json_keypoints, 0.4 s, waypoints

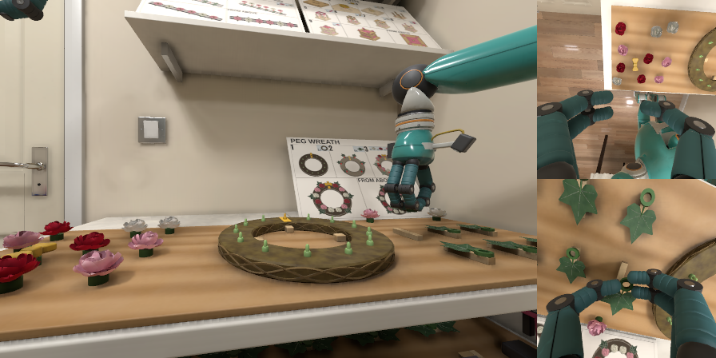R 513 -344 922, 0 1 -100, -36 93 1, 10, tips 0 -15 129, 12 9 129, -12 13 131. L 480 284 1179, 0 0 -100, 0 -100 0, 32, tips 0 25 130, 12 -24 131, -12 -24 131. Base. Head -9 0. Camera 184 -15 981, 99 -16 0, -16 -99 0
{"right": {"points": [512.7, -345.0, 1041.6, 517.8, -357.5, 921.4, 507.3, -329.8, 921.8], "thumb": [0.0, -15.3, 129.0], "index": [11.5, 9.4, 128.9], "middle": [-11.5, 13.3, 130.9]}, "left": {"points": [479.7, 284.0, 1298.8, 479.8, 257.8, 1178.8, 479.8, 310.2, 1178.8], "thumb": [0.0, 25.4, 129.6], "index": [11.5, -24.1, 130.6], "middle": [-11.5, -24.1, 130.6]}, "base": [0.0, 0.0, 0.000], "head": [-0.164, -0.001]}

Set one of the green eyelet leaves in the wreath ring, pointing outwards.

{"right": {"points": [569.9, -206.2, 1064.6, 574.9, -213.7, 944.6, 563.0, -197.7, 944.7], "thumb": [0.0, -12.6, 127.8], "index": [11.5, 9.9, 129.2], "middle": [-11.5, 10.0, 129.4]}, "left": {"points": [480.0, 284.4, 1298.5, 480.1, 258.1, 1178.5, 480.0, 310.6, 1178.5], "thumb": [0.0, 25.1, 130.0], "index": [11.5, -24.1, 130.5], "middle": [-11.5, -24.1, 130.5]}, "base": [-0.1, 0.0, 0.000]}
